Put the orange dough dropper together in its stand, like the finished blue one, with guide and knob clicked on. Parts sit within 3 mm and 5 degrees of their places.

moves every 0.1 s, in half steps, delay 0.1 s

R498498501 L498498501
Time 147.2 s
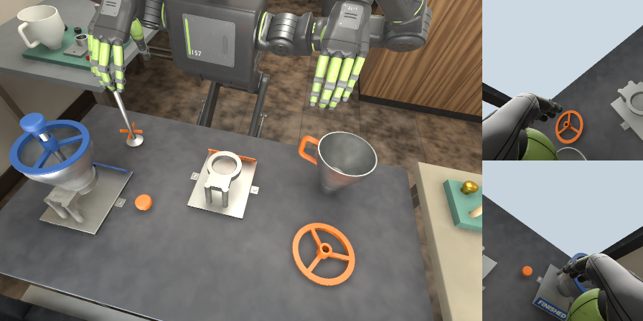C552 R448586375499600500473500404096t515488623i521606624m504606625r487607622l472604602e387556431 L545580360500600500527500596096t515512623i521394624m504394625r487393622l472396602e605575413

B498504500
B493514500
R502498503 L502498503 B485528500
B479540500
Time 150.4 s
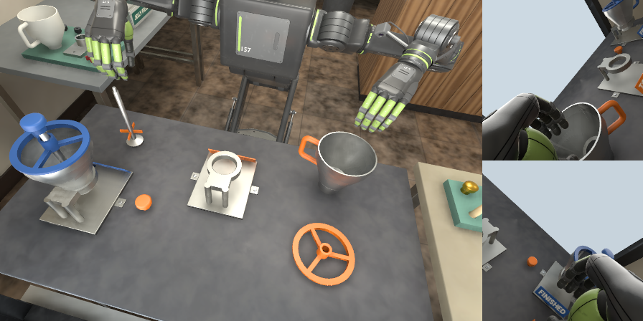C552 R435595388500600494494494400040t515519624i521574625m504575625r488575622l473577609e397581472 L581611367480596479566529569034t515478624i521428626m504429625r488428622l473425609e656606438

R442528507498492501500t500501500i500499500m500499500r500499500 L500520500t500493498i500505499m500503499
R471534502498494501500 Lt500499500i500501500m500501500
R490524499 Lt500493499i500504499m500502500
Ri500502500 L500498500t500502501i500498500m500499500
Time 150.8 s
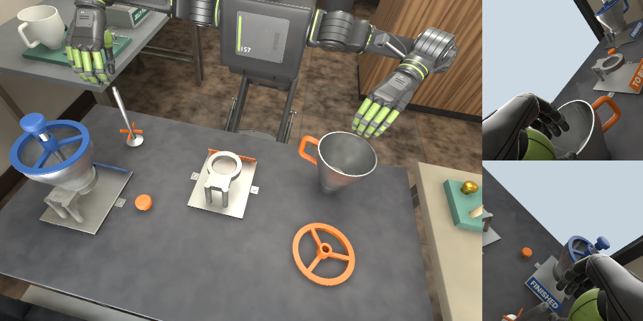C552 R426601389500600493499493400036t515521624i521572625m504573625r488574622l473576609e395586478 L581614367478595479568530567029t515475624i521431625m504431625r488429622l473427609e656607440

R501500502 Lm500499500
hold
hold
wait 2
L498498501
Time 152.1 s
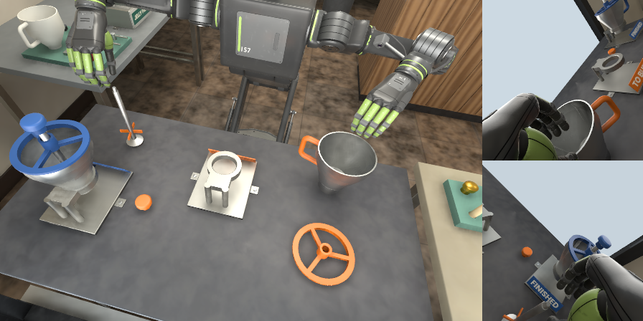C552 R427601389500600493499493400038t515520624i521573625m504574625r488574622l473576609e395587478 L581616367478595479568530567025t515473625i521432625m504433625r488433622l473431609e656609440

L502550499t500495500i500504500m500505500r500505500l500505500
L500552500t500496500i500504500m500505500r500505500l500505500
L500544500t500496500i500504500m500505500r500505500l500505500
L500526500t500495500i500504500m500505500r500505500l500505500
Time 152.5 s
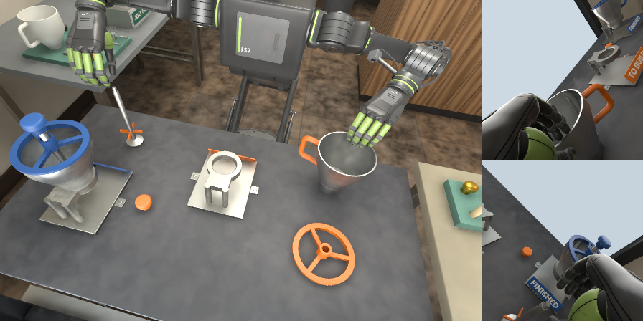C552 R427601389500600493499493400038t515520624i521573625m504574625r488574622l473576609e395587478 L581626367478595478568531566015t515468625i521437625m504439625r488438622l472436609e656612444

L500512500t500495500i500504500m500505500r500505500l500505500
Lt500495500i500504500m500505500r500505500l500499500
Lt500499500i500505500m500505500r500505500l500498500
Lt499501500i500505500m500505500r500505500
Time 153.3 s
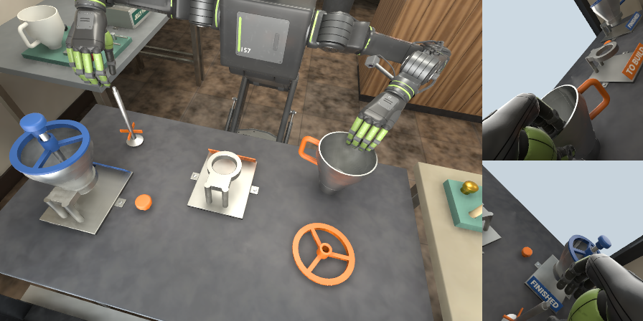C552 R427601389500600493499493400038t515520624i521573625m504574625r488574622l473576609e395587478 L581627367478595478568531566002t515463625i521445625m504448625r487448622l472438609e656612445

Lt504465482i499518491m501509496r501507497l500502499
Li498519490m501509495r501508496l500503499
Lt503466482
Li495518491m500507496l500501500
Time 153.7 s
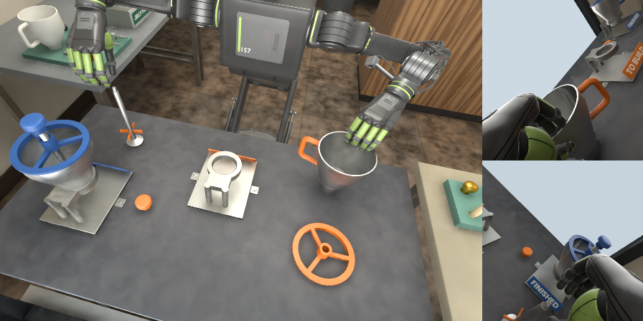C552 R427601389500600493499493400038t515520624i521573625m504574625r488574622l473576609e395587478 L581628367478595478568531566000t518462624i525446625m505450624r487450622l473439609e656612445

Ll500501500
Lt502464480i496519491l501501500
L498488501t502464480i501521490m500509496l500501500
L496474501500502500500i501522489
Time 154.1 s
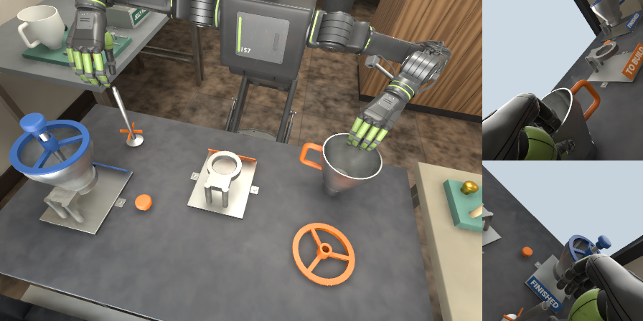C552 R427601389500600493499493400038t515520624i521573625m504574625r488574622l473576609e395587478 L581627367478595478568531566000t518460624i521445625m504450624r487451621l473440609e656612445

L483460499500508500500
L463448495498512501500
L441436493498514501500
L424430492498518501500t499464479m502508495l501501500
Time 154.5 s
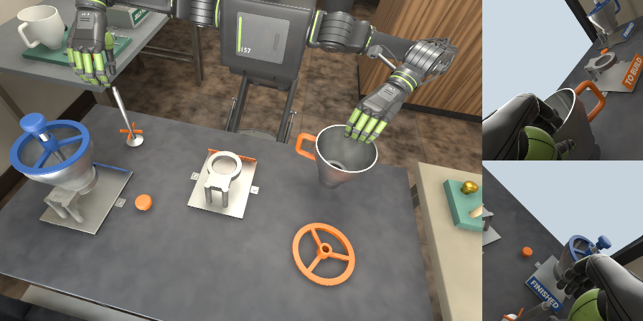C552 R427601389500600493499493400038t515520624i521573625m504574625r488574622l473576609e395587478 L574617366476595480573531561000t519460624i521445625m503450624r487451621l472441609e655604436

L415430493498520501500
L410432494498520501500e465412432
L405436493498518501500
L404444491498518501500t498464480l500501500
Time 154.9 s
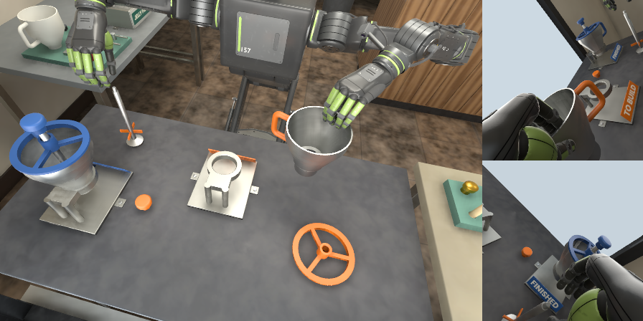C552 R427601389500600493499493400038t515520624i521573625m504574625r488574622l473576609e395586478 L554603364474595483581531550000t518460624i521445625m505450624r487451621l473441609e648586421

L396462491501522502500
L393472489499522503500
L394486490499522503500t497464479r502506497l501502500e427448440
L396496491499520503500e425458444
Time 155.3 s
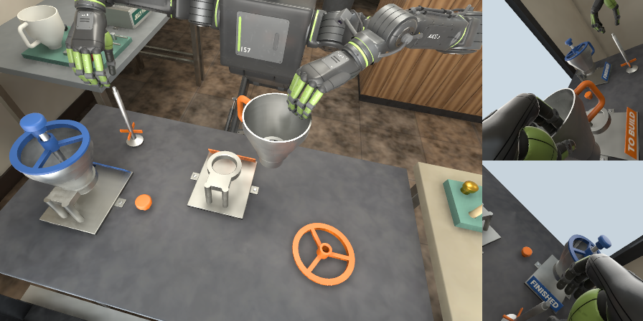C552 R426601388500600493499493400038t515520624i521573625m504574625r488574622l473576609e395587478 L532597362472595489588530536000t518460624i521445625m505450624r487451621l472442609e633572407

L407502493497518502500e431474449
L425506494497514502500r500505498l501502499e441486457
L449510495499510503500e459498470
L473516499499508503500t496465480e478506481
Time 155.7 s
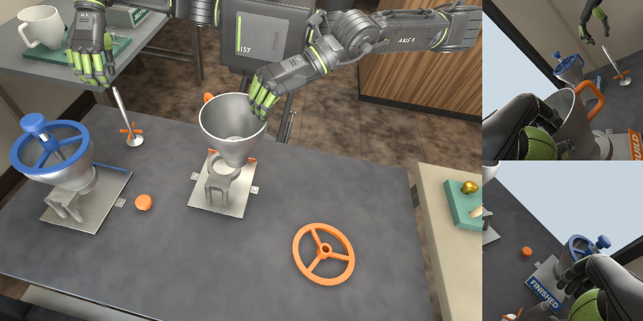C552 R426601388500600493499493400038t515520624i521573625m504574625r488574622l473576609e395586478 L514599360471595492592530526000t518460624i521445625m505450624r487451621l473443609e620568397

L490514499r501506497
hold
L504498502499502503500
L504498502
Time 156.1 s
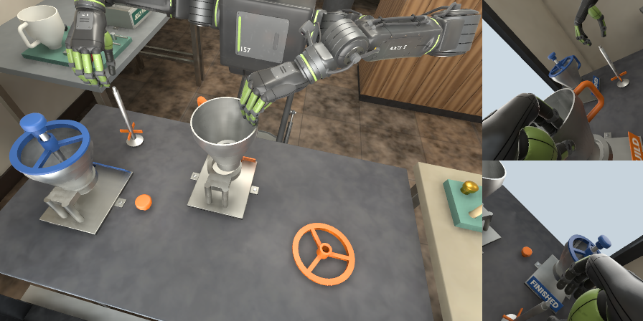C552 R426601389500600493499493400038t515520624i521573625m504574625r488574622l473576609e395586478 L513601360470595492592531523000t518460624i521445625m505450624r487451621l473443609e619569396

hold
Lt495465479l501501500
L501496502
hold
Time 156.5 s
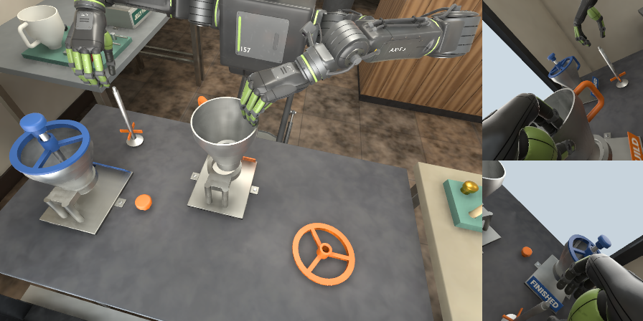C552 R426601389500600493499493400038t515520624i521573625m504574625r488574622l473576609e395586478 L513602360470595493592531523000t517460624i521445625m505450624r487451621l473443609e619569396

L504494502
L505496504
Lt495465480i498521489
hold
hold
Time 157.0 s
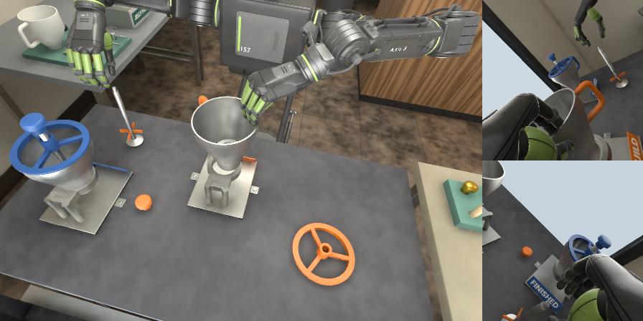C552 R426601389500600493499493400038t515520624i521573625m504574625r488574622l473576609e395586478 L513601360470595492592531523000t517460623i521445625m505450624r487451621l473443609e619569396

L501498502499500503500
L499502503497500507500
L499506503497500509500
L499508503497500509500
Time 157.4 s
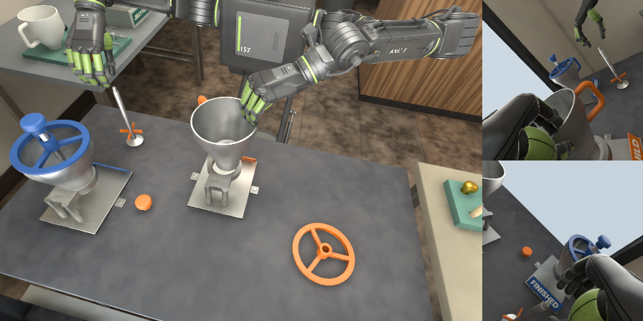C552 R426601389500600493499493400038t515520624i521573625m504574625r488574622l473576609e395586478 L513603360467594491591534523000t517460623i521445625m505450624r487451621l473443609e620570396

L499508503498500508500
L501508502499500506500t494465481i498521490l501502499
L501508502
L501508502
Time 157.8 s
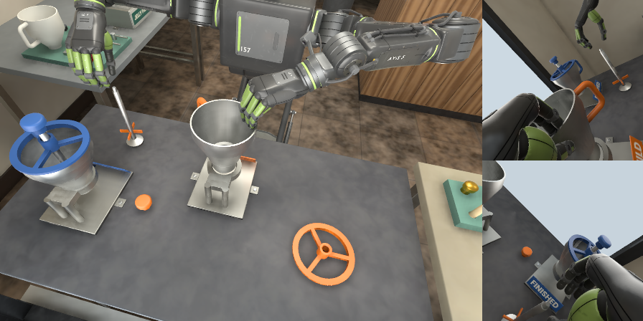C552 R426601389500600493499493400038t515520624i521573625m504574625r488574622l473576609e395586478 L512605360464593491590537523000t517461624i521445625m505450624r487452621l473443609e621572396

L501508502
L504508502
L503510501
L500494500t493464480l501501500
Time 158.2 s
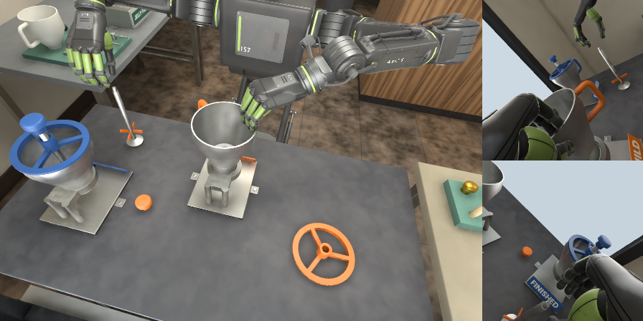C552 R426601389500600493499493400038t515520624i521573625m504574625r488574622l473576609e395586478 L513607360464593491590537523000t517461624i521446625m505450624r487452621l473443609e621574395

hold
hold
hold
hold
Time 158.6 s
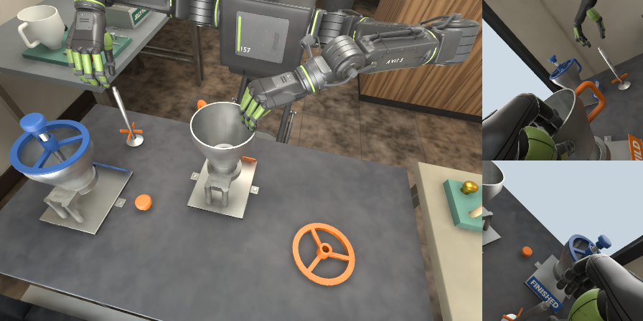C552 R426601389500600493499493400038t515520624i521573625m504574625r488574622l473576609e395586478 L512606360464593491590537523000t516461624i521446625m505450624r487451621l473442609e621573395

hold
L501486502
L502476503
L502480503
hold
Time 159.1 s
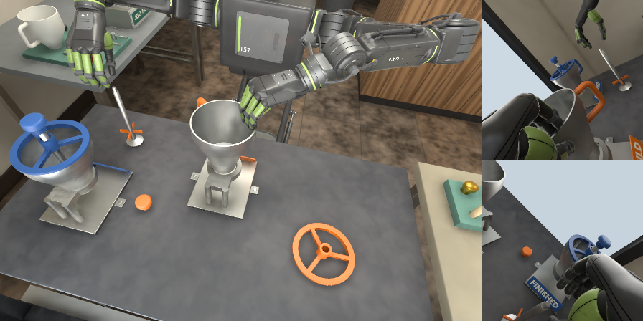C552 R426601388500600493499493400038t515520624i521573625m504574625r488574622l473576609e395586478 L512604361464593491590537523000t516461624i521446625m505450624r487451621l473443609e621572396

L503496501
hold
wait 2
L501498502
L501500502
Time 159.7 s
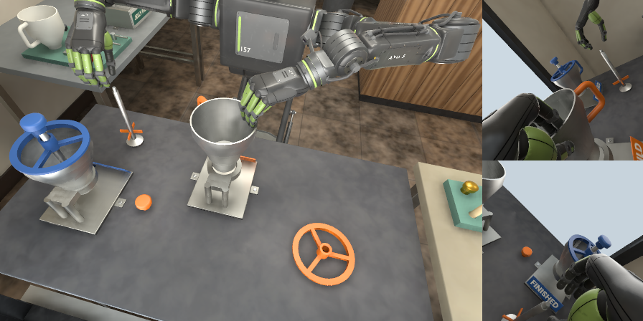C552 R426601389500600493499493400038t515520624i521573625m504574625r488574622l473576609e395586478 L512603360464593491590537523000t516461624i521446625m505450624r487451621l473443609e621572396

L501504502501500502500
L501506502
L503508501m500507496r502507497l501502499
L504508502
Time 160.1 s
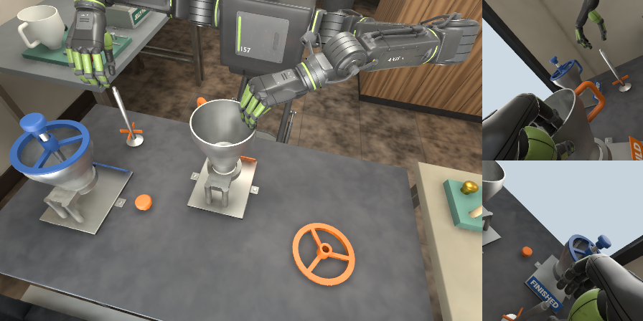C552 R426601389500600493499493400038t515520624i521573625m504574625r488574622l473576609e395586478 L512605360464593491590537523000t516461624i521446625m505450624r487451621l473443609e621573395

L502510503
L501510502
L501496502
hold
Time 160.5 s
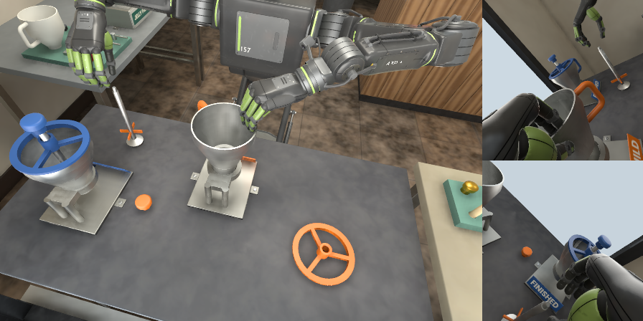C552 R426601389500600493499493400038t515520624i521573625m504574625r488574622l473576609e395586478 L512608360464593492590537523000t516461624i521446625m505450624r488452621l474443609e621574395

hold
hold
hold
hold
L503484501
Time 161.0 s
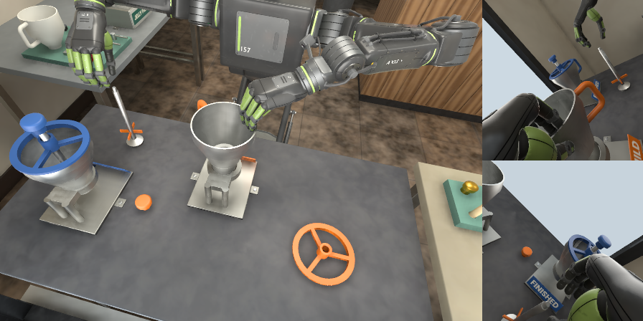C552 R426601389500600493499493400038t515520624i521573625m504574625r488574622l473576609e395586478 L512606361464593491590537523000t516461624i521446625m505450624r488452621l474443609e621574395

L501474502
L501478502
hold
hold
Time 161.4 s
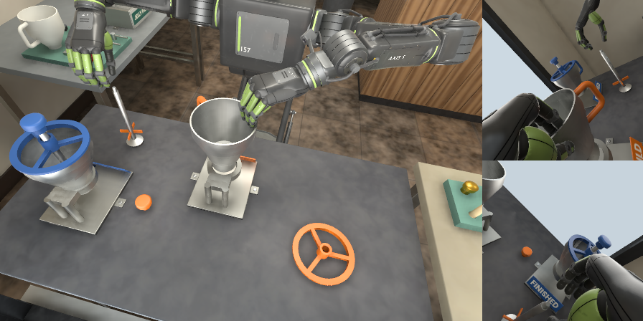C552 R426601389500600493499493400038t515520624i521573625m504574625r488574622l473576609e395586478 L512603360464593491590537523000t516461624i521446625m505450624r488452621l474443609e621573395

hold
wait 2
L502500503
L502502503500500500500
L501506502
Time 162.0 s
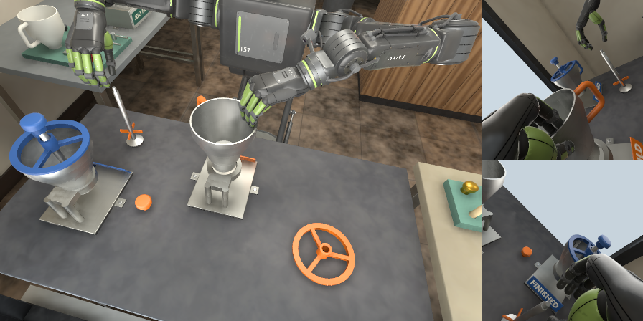C552 R426601389500600493499493400038t515520624i521573625m504574625r488574622l473576609e395586478 L512604360464593491590537523000t516461624i521446625m505450624r488452621l474443609e621573395

L501508502
L501510502
L503508501
L504506502
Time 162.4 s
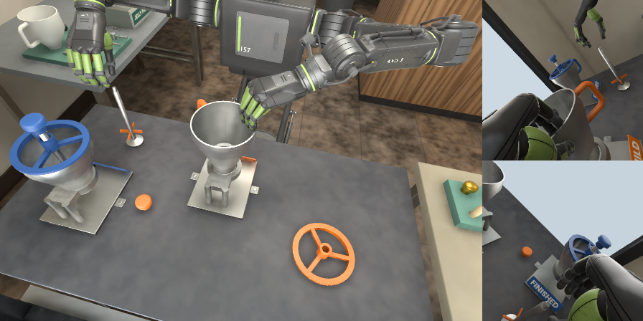C552 R426601389500600493499493400038t515520624i521573625m504574625r488574622l473576609e395586478 L512606360464593492590537523000t516461624i521446625m505450624r488452621l474443609e621574395

L502506503
L501508502
L501510502t494465480i498520490r501506497l499501500
L501508502
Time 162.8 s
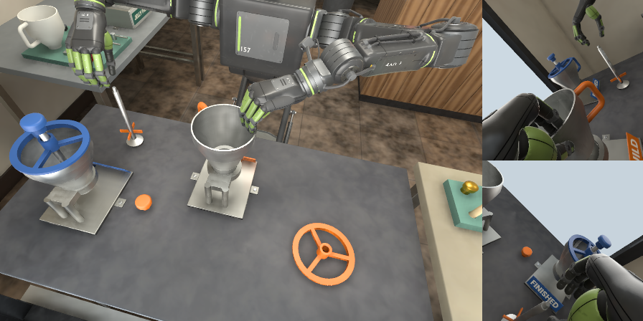C552 R426601389500600493499493400038t515520624i521573625m504574625r488574622l473576609e395586478 L512609360464593492590537523000t516461624i521446625m505450624r488452621l474443609e621575395

L501508502
L503508501l500503499
L503508501
L502508503
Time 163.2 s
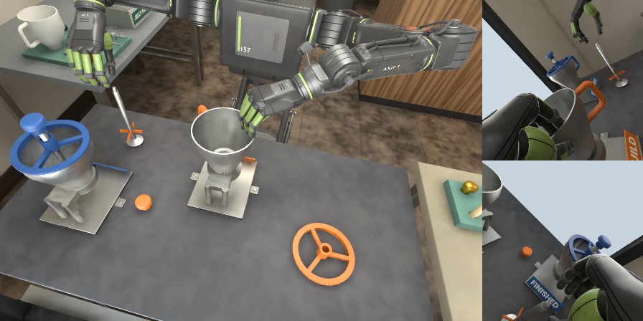C552 R426601389500600493499493400038t515520624i521573625m504574625r488574622l473576609e395586478 L512611360464593492590537523000t517461624i522446625m505450624r489452621l473443609e621576394

L502508503
L501508502
L501508502e498496501
L501508502e498496501
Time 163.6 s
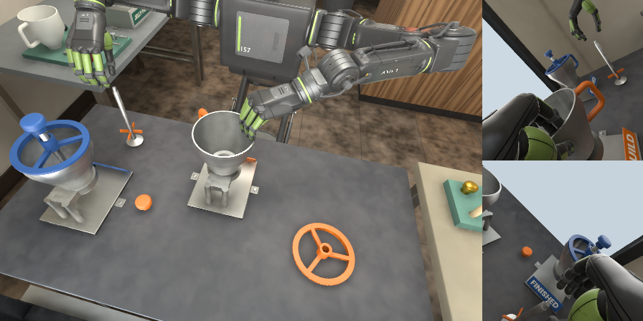C552 R426601389500600493499493400038t515520624i521573625m504574625r488574622l473576609e395586478 L512614360464593492590537523000t517461624i522446625m505450624r489452621l473443609e621576394

L501506502
L501508502
L501496502m499507497l501503499
L503496501
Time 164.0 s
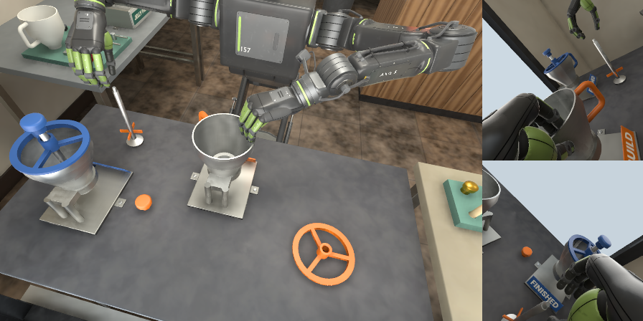C552 R426601389500600493499493400038t515520624i521573625m504574625r488574622l473576609e395586478 L512615361464593491590537523000t516461624i522446625m505450624r489452621l473443609e621576394

hold
hold
hold
hold
R506516501t500502500i500499500m500498500r500497500l500498500 Lt498468484i498518492m501505497r500505497l501502499
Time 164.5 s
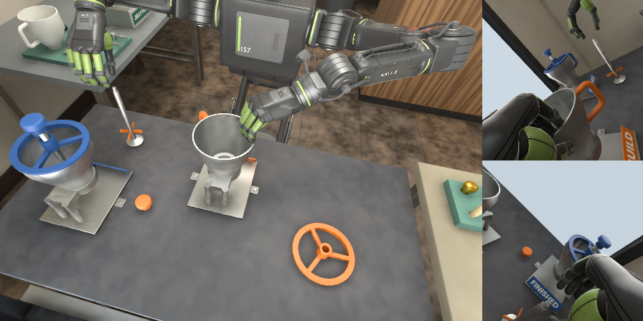C552 R426601389500600493499493400038t515520624i521573625m504574625r488574622l473576609e395586478 L512615361464593492590537523000t516461624i522446625m503451624r489452621l474443609e622576394

R508538502t500505500i500496500m500495500r500495500l500495500 L501498502500498500500t496485494i499508497m501502499r500502499l500501500
R507562503r500495500l500495500 Lt500501500i501500500m500499500r500499500l500499500
R504576502t500504500i500496500m500495500r500495500l500495500 L500494500t500503500i504497500m500498500r501498500l500497500
R501568502t500504500i500496500m500495500r500495500l500495500 L500476500501500502500t500504500i502495500m499496500r500496500
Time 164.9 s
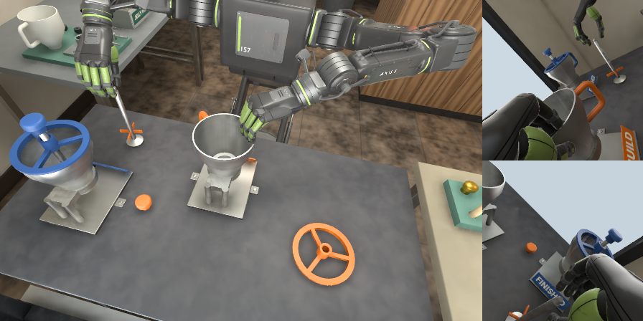C552 R427613389500600493499493400029t515525624i521569625m504568625r488568622l473570609e394591481 L512615361465593492590536524002t517464624i521444625m504449624r488450622l474442609e621576394

R501550502i500496500m500495500r500495500l500495500 L503454501t499512500i501487500m499485501r500485500l499492500
R502524503t500504500i500496500m500495500r500495500l500495500 L512440492501498497500t499525499i500475499m500479500r500469501l499482502
Rt500504500i500496500m500495500r500495500l500495500 L522440479501494494500t499526499i499481500m501482500r500475500l499485502
Rt500504500i500496500m500495500r500495500l500495500 L537462457503492491500t499513500m501485500l500486500e499486506
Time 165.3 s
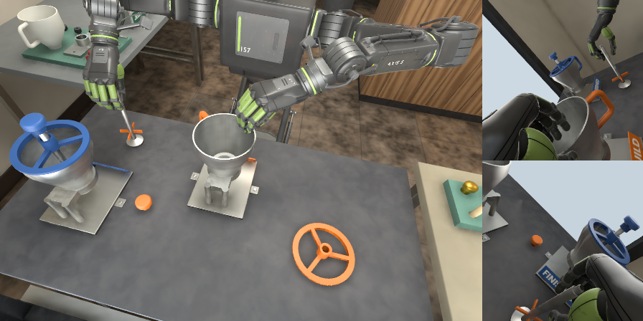C552 R427620389500600493499493400019t515529624i521564625m504562625r488562622l472564609e394593483 L514604358466594492590535526044t516485624i522423625m503430624r488424623l473426610e621573395

Rt500504500i500496500m500495500r500495500l500495500 L551484438505490490500t499501501r499496499l500492499e501498502
Rt500504500i500496500m500495500r500495500l500495500 L561502425505488490500l500495499e502506499
Rt500504500i500495500m500495500r500494500l500495500 L566512419505488490500t500497500e499510496
Rt500504500i500495500m500495500r500494500l500495500 L566524419506488487500e495512492
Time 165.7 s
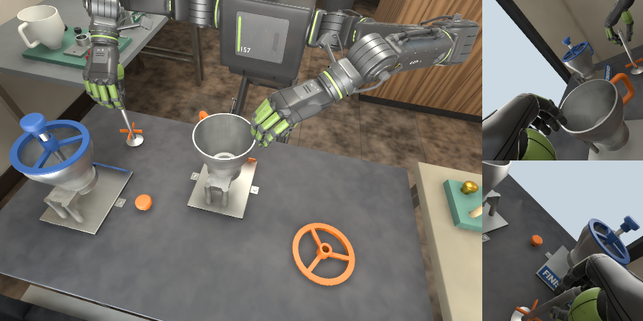C552 R427620389500600493499493400009t515534624i521560626m504556625r488556622l472558609e394593483 L527604342474596493590526534050t515486625i521420625m504421625r487420622l473418609e621574395

Rt499500500i500500499m500495500r500495500l500495500 L562532424506488487500e490512488
R501498502t500503499i500498499m500500499r500498500l500497500 L561544425503488486500e489514486
Rt501509497i500495498m500500499 L557552427504488488500
Rt501512497i500494499m500500499 L555562431504488488500
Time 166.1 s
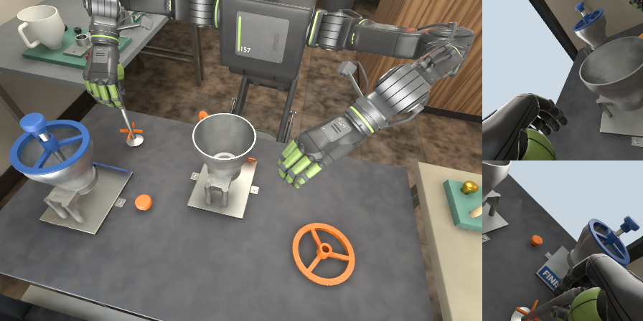C552 R427620389500600493499493400007t515535624i521559625m504554625r488552622l472553609e394593483 L540613326484599496589516543050t515486624i521420625m504421625r487420622l473418609e619578392

Rt501510497m500498499 L553566435502488489500
Ri499493498r500499500 L551570436502488489500
Ri499491498m500497499l500499500 L550572437504488488500
Ri499491497 L546572442504488488500e464522478
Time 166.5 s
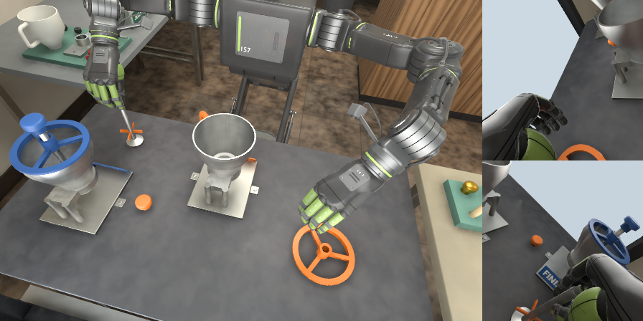C552 R428620389500600493499493400005t515536624i521559626m504554625r488551622l472553609e394593483 L552629312493600498586507551050t515486624i521420625m504421625r487420622l473418609e614584387

L542568447503488491500
L529560464502492492500
L513550484501494494500
L504526495
